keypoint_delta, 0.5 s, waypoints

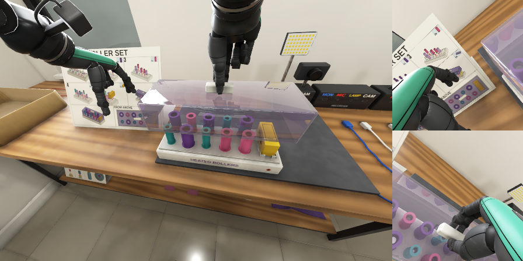R 45 124 273, 1 100 1, 20 -1 98, 13, tips 15 33 125, 24 60 126, 6 61 125, -10 42 56, -22 41 51. L -220 169 318, 0 100 1, -20 1 -98, 96, tips 15 8 124, 24 -103 125, 6 -103 125, -10 -40 66, -21 -39 60. Base. Camera 356, -4 69 72, 100 6 0

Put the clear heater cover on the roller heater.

R500510501502501511498501488t503522492i498488495m499490496r500500501l500500500 L500500500501500504499500495i500500500m500500500r500500499l500500500 B500500500
